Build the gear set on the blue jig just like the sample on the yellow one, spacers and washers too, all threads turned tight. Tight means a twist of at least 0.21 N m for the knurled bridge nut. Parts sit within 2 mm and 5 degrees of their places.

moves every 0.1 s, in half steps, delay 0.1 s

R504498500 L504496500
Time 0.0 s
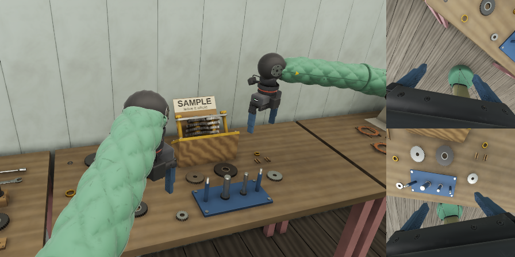C528 R561627495500600500575500567110e685589511 L476621385500600500575500567110e472586260

B502502498
B506506492
R500498500 B512512484
L498500501 B518518476
B525523468
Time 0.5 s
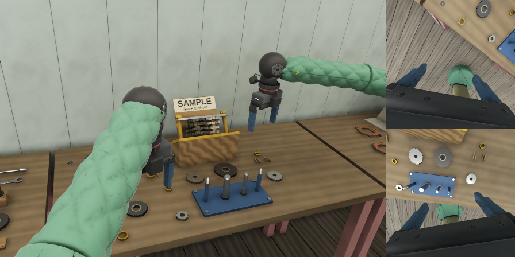C528 R562627500500600500577500563110e686589509 L472621394500600500577500563110e462586269

B529527463
L502498499 B533531458
B536533454
B538535451
B538535451
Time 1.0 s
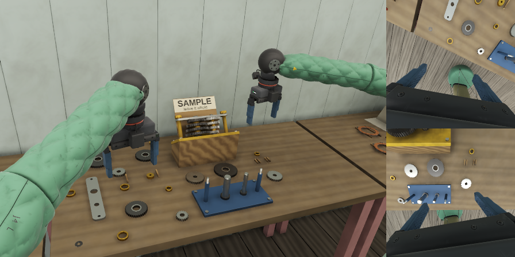C528 R565627512500600500585500552110e689589505 L461621419500600500585500552110e438586293

B537534453
B534532456
B531530460
B526525466
B521520473
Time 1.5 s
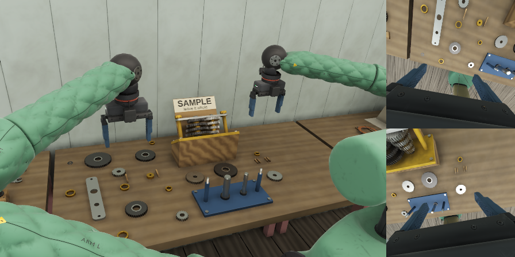C528 R570627527500600500593500537110e693589498 L452621453500600500593500537110e406586337

B516515480
B509508489
hold
hold
hold
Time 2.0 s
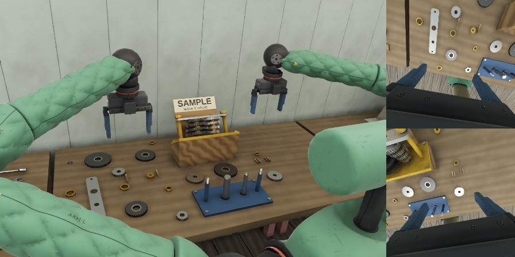C528 R573627530500600500594500533110e694589497 L452621461500600500594500533110e401586347

hold
hold
hold
hold
hold
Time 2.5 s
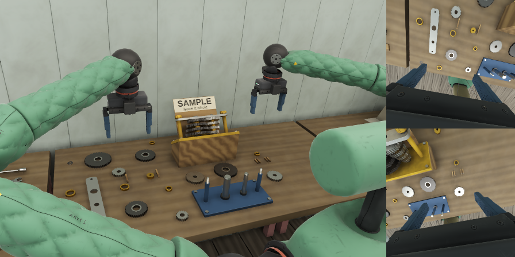C528 R572627530500600500594500533110e693589497 L452621461500600500594500533110e401586347

R505496504 L510488497
R506498515 L518482495
R508522532500504500500 L537496489500504500500
R510550544500510500500 L558518485500512500500
R514574552500518500500e493536517 L573542484500520500500e503496523
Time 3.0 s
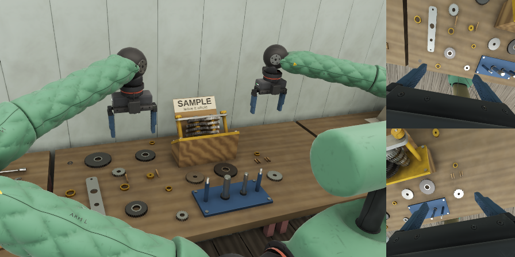C528 R573630535501600500595500531110e693591497 L457621459500600500595500531110e401585347

R515586553500526500460e495536516 L578556481500526500460e503498526
R514594552500530500460e493540517 L579566478500532500460e501504531
R511594546503530501460e492542518 L576570480500536500460e499508537
R510596540503532501463e492542518 L569574481500538500460e499510541
R510598536501532502500e489542517 L568578482499540498478e497512545
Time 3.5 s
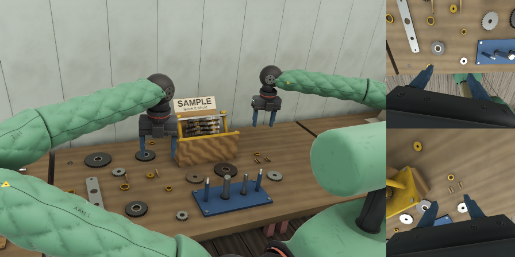C528 R576654549501600500600499507051e693600501 L476638455499600500600501504071e402585352

R508592528500528500500 L563580482499540498500e499514548
R506586520500524500500 L560584484500540500500e500514550
R503570510503518501500 L552588486502538499500e501518552
R505558504503512501500 L545592487501536497500e499524553
R503534501500506500500 L533584489499530498500e497528549
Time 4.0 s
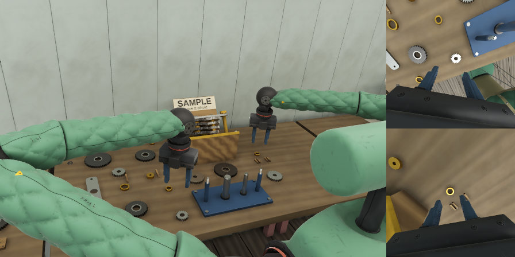C528 R578678555501600500599499485043e693609504 L491661451500600500595500468058e401589363

R502522499500504500500 L525580491500526500500e497528545
R499508498 L513564495502518499500e501524536
L509550495500514500500
L505532497500508500500
L502522499500504500500
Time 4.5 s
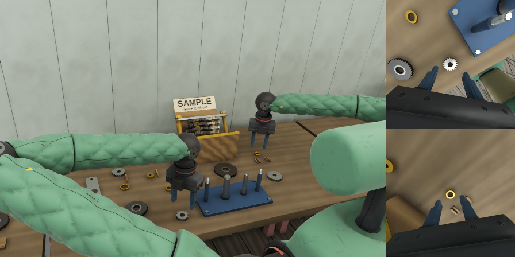C528 R578682555501600500598499483043e693611504 L496680450500600499587500450058e401595373

hold
L501500497
L501498497
hold
hold
hold
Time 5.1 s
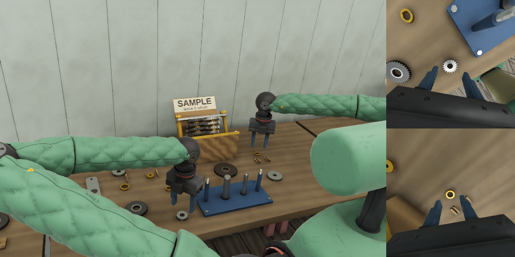C528 R578682555501600500598499483043e693611504 L496682450500600499586500450058e401596373

L502496499
R503494496 L502494499
hold
R502496499 L501496497
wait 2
L502510499
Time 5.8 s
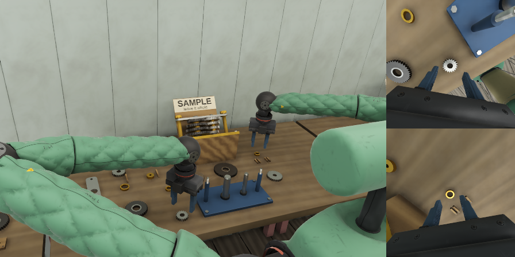C528 R578682555501600500598499483043e693611504 L496681450500600499587500450058e401596373

L500522500
L500530500
L500534500e502510521
L500532500
L502526499
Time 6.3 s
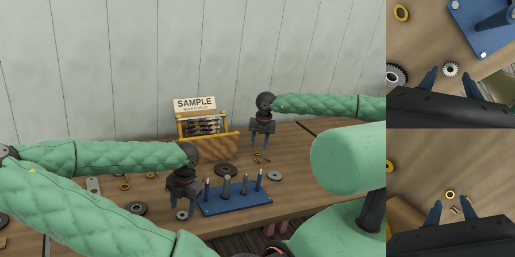C528 R578682555501600500598499483043e693611504 L496688450500600499587500450058e401598376

L501516497
L501508497
hold
L502500499
L502498499500500500460
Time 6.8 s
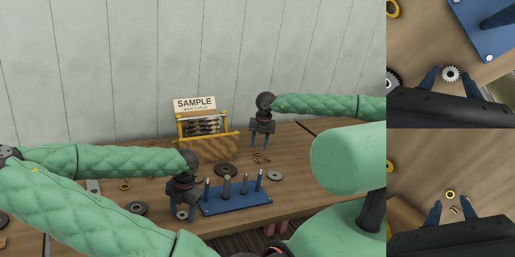C528 R578682555501600500598499483043e693611504 L496692450500600499587500450058e400600377

L502498499500500500460
L501496497502500499460
L501498497502500499460
L501498497500500500490
L502498499500500500490
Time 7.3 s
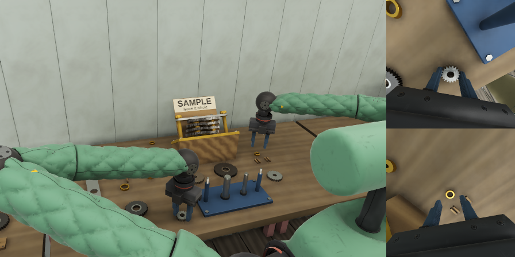C528 R578682555501600500598499483043e693611504 L496692450500600500587499450040e400600376

L502494499500500500490
L504478498
L511458499501502502500
L533438498501510502500e519464522
L557422501500518500500e532450542
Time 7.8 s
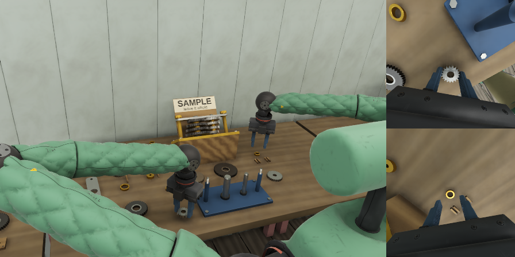C528 R578682555501600500598499483043e693611504 L498685450500600500585500447040e402596377

L578420506500524500500e539444561
L589428514500528500500e548446577
L594438522499530498500e558450587
L596446530499532498500e561458592
R501496497 L593452539500534500500e563466596
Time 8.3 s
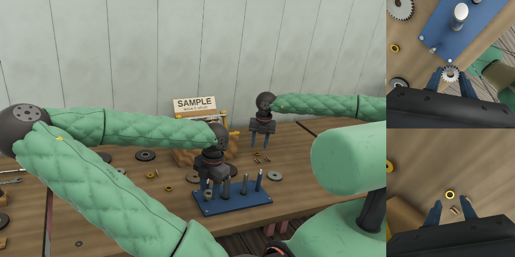C528 R578682555500600500598499483043e693611504 L521667455500600500569500428040e415581395

L592456548500534500500e568472597
L588460559500534500500e570480596
L582468565501532497500e566492589
L574476570501530497500e561502585
L558486566502524499500e554510575
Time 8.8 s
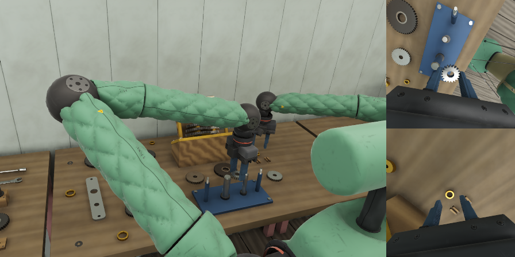C528 R578682555500600500598500483043e693611504 L544658470500600499544499410040e434574418

L543498559502518499500e543516563
L530508547502512499500
L515514528502508499500
L506514511
L498508501
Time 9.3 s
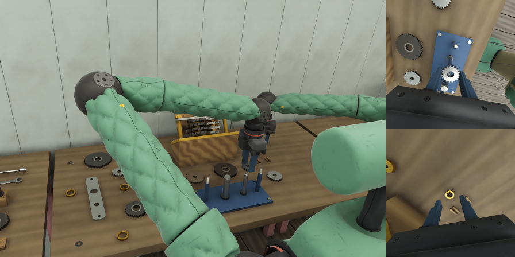C528 R578682555500600500598500483043e693611504 L552661481500600500534500406040e441577428

hold
L499496498
hold
hold
hold
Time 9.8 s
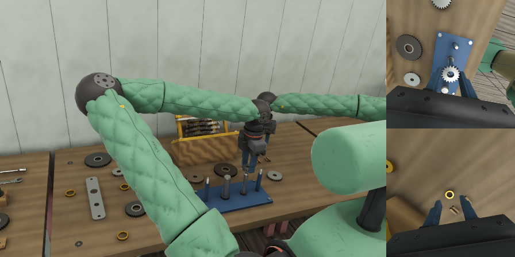C528 R578682555500600500598500483043e693611504 L552661482500600500534500406040e441577428

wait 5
L498496496
hold
hold
hold
R497506499 L498508496
R497518499 L498518496
R497530499 L498522496
R497534499 L499520498
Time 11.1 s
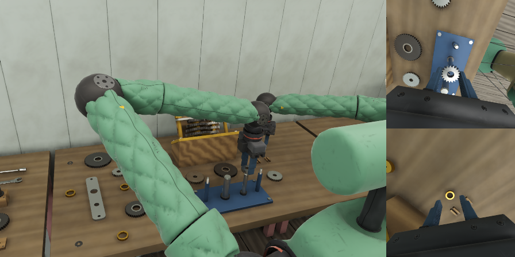C528 R578685555500600500598500483043e693612505 L551664481500600500534500406040e441579429

R499530498 L499522498e505516513
R498524496 L498526496e505516513
R498514496 L498540496e503526519
R499506498 L498552496e504534525
R499502498 L498558496e503538526
